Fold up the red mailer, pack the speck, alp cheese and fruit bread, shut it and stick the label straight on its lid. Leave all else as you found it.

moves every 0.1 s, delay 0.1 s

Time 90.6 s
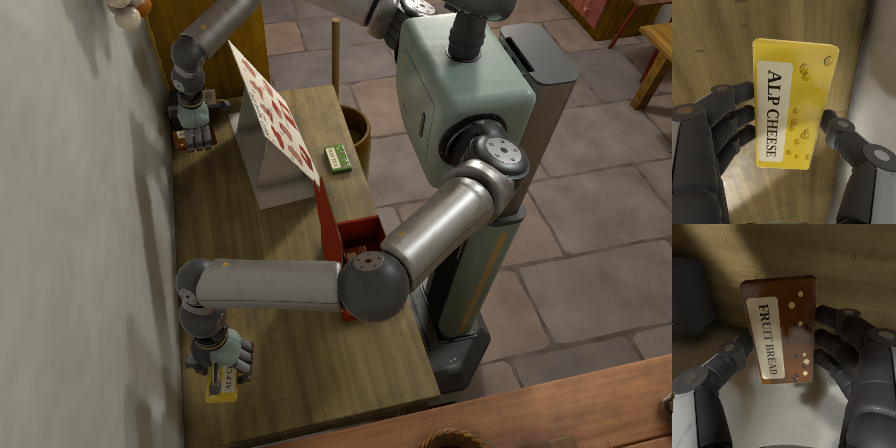C553 R408744519479595522541529413054t500463645i523535647m500535647r477535646e469645552 L449753359499600500400499492057t500542645i523467647m500467647r477467646e519657346

R516461489512476507500 L520483523500491500500e507486497
R520458492509476505500 L513489515500495500500e501490501
R524456493506477503500 Le497497503
R526455494504478501500
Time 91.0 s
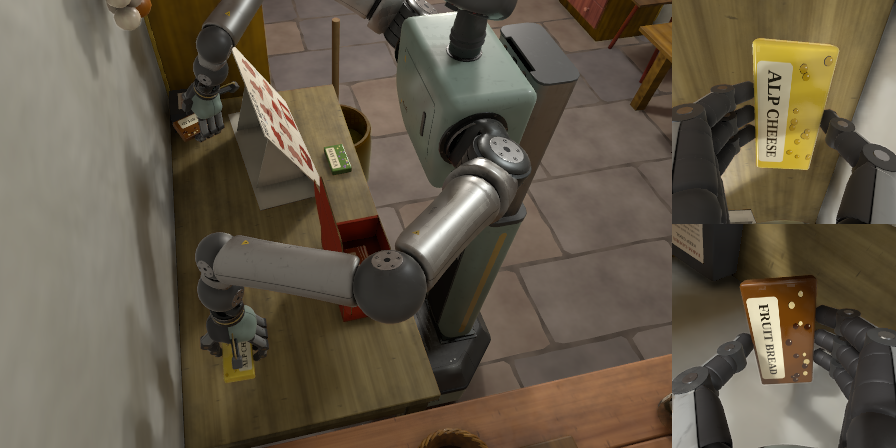C553 R416726515463589525565544438054t500463645i523535647m500535647r477535646e475632555 L454748365499600500401499483057t500542645i523467647m500467647r477467646e522652344

R528454494503479499500e525466514
R529454495503479498500e528465514
R529453495503479499500e528473517
R529455495502479499500e530476517
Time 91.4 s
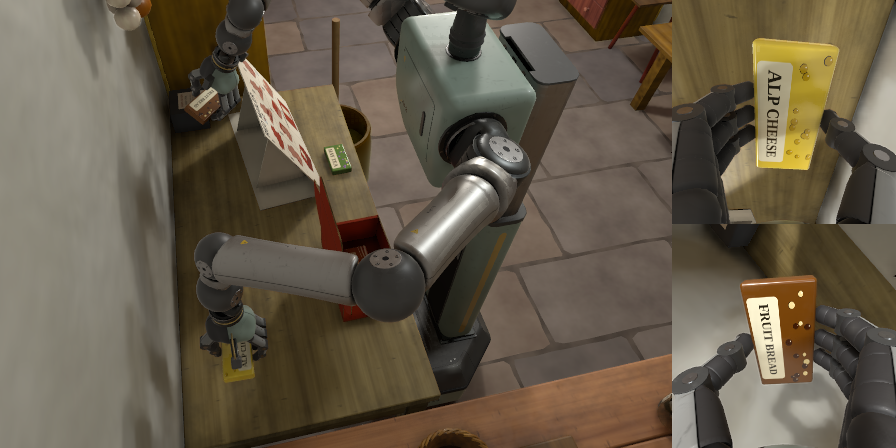C553 R428706512457589516581546465054t500463645i523535647m500535647r477535646e487619564 L454748365500600500401500483057t500542645i523467647m500467647r477467646e522652345

R526458496502481499500e532475514
R516474498502488499500e519485506
R506491500
hold
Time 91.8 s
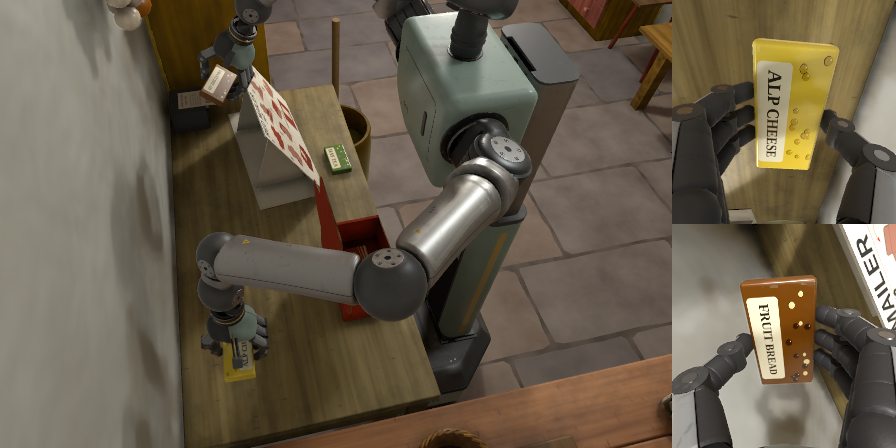C553 R435694510455589510587546482054t500463645i523535647m500535647r477535646e497612568 L454748365499600500401499483057t500542645i523467647m500467647r477467646e522652345

hold
hold
R502499501
L503497501
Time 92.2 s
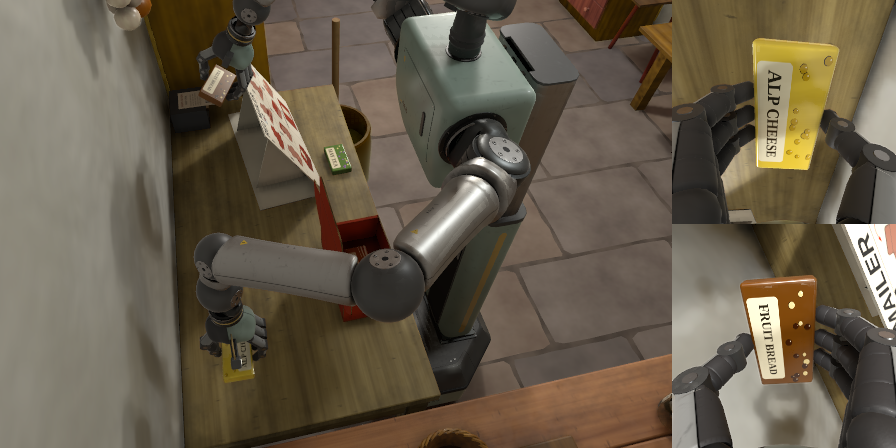C553 R435695510456589510587545482054t500463645i523535647m500535647r477535646e497612568 L454748365500600500401500483057t500542645i523467647m500467647r477467646e522652345

R502499501
L501498501
hold
hold
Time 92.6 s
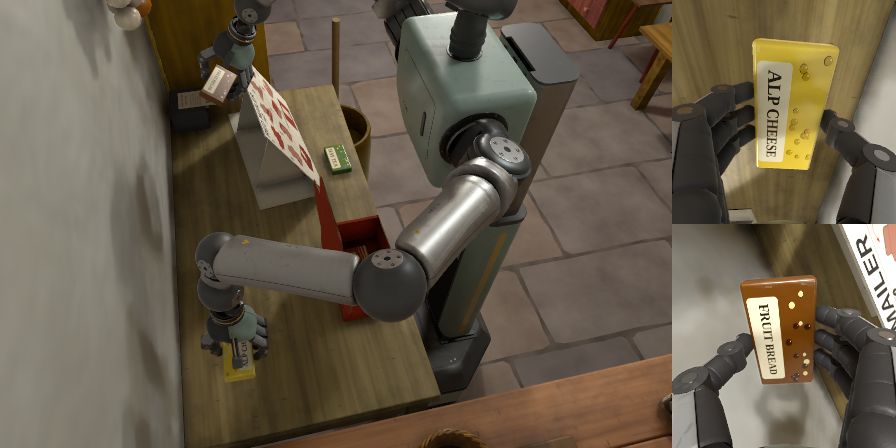C553 R435695510456589510587545481054t500463645i523535647m500535647r477535646e497612568 L454748365500600500401500483057t500542645i523467647m500467647r477467646e522652345

hold
B498501500
B491504500
B480508500
B469513501
